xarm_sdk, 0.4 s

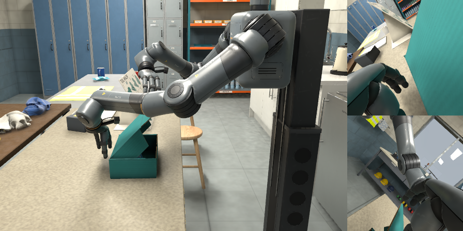R 425 12 1039, 0 43 -90, -24 87 42, 82, tips 17 -2 124, 28 96 125, 6 97 124, -17 97 121. L 613 6 839, -9 -6 -99, -14 99 -5, 67, tips 16 -5 124, 27 -88 125, 6 -89 125, -16 -89 121. Base. Camera 321 1155 1325, 2 -96 -29, -100 -2 0
right.set_servo_cartesian([424.9, 11.8, 1039.2, 155.1, 5.8, -167.2])
right.set_gripper_position(728)
right.move_thumb(17.2, -2.4, 123.6)
right.move_index(28.1, 96.3, 124.8)
right.move_middle(5.6, 96.5, 124.4)
right.move_ring(-17.1, 96.7, 121.3)
left.set_servo_cartesian([612.6, 5.7, 838.5, -177.4, -5.6, -172.4])
left.set_gripper_position(592)
left.move_thumb(16.5, -5.1, 123.5)
left.move_index(27.4, -88.3, 124.7)
left.move_middle(5.6, -88.5, 124.7)
left.move_ring(-16.4, -89.1, 121.2)
base.move(0.0, 0.0, 0.0)

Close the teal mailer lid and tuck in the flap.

right.set_servo_cartesian([416.9, 13.1, 1032.3, 155.0, 5.8, -167.3])
right.set_gripper_position(739)
right.move_thumb(18.0, -2.6, 123.6)
right.move_index(28.6, 96.4, 124.7)
right.move_middle(5.6, 96.7, 124.4)
right.move_ring(-17.5, 96.9, 121.3)
left.set_servo_cartesian([610.1, 7.3, 838.9, -177.3, -5.6, -172.4])
left.set_gripper_position(595)
left.move_thumb(16.5, -4.8, 123.5)
left.move_index(27.7, -88.5, 124.7)
left.move_ring(-16.1, -89.2, 121.2)
